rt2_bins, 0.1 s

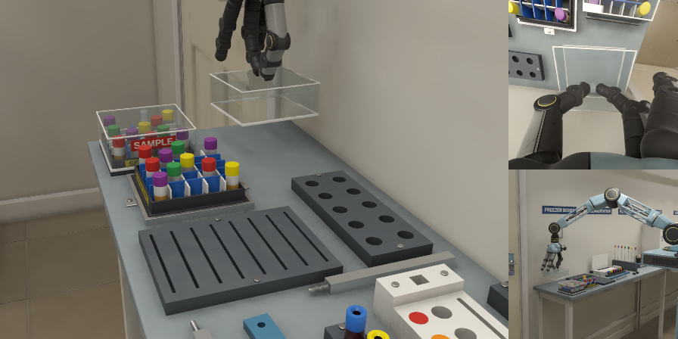R 819 313 147, 0 -3 -100, -3 100 -3, 9, tips 0 -17 176, 30 108 170, 0 15 178, -30 103 173. Camera 439 -536 370, 36 84 -41, 92 -39 1

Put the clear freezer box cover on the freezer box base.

0 120 122 129 128 128 127 255 128 128 128 128 126 129 128 128 128 128 128 128
